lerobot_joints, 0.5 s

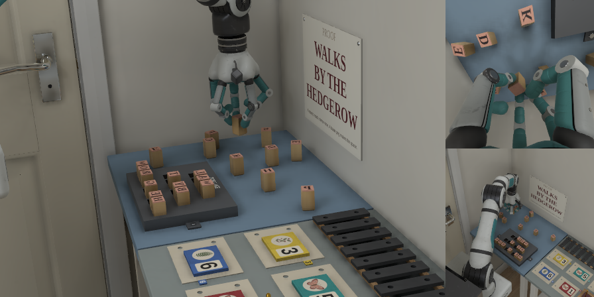R joints -23 52 72 0 56 -84, 669 266 80, 0 1 -100, -29 96 1, 16, tips 0 -24 146, 26 -9 108, 7 9 146, -7 9 146, -26 -8 108. Torso joints 670. Camera 107 -1126 559, 33 88 -34, 93 -37 -6
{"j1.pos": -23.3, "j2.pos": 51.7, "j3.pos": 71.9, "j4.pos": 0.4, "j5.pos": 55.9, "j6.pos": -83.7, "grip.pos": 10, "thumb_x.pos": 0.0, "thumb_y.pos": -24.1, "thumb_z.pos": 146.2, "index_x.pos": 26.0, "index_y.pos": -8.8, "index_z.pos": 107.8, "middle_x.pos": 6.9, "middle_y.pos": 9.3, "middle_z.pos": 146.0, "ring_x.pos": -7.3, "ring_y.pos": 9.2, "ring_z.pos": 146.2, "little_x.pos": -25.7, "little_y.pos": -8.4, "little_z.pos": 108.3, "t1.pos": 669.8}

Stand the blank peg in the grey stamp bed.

{"j1.pos": -18.9, "j2.pos": 30.6, "j3.pos": 104.6, "j4.pos": 0.4, "j5.pos": 44.7, "j6.pos": -123.3, "grip.pos": 1, "thumb_x.pos": 0.0, "thumb_y.pos": -14.6, "thumb_z.pos": 141.5, "index_x.pos": 26.1, "index_y.pos": -8.9, "index_z.pos": 108.0, "middle_x.pos": 3.7, "middle_y.pos": 3.2, "middle_z.pos": 142.1, "ring_x.pos": -3.8, "ring_y.pos": 2.1, "ring_z.pos": 141.9, "little_x.pos": -26.2, "little_y.pos": -8.4, "little_z.pos": 108.8, "t1.pos": 669.7}
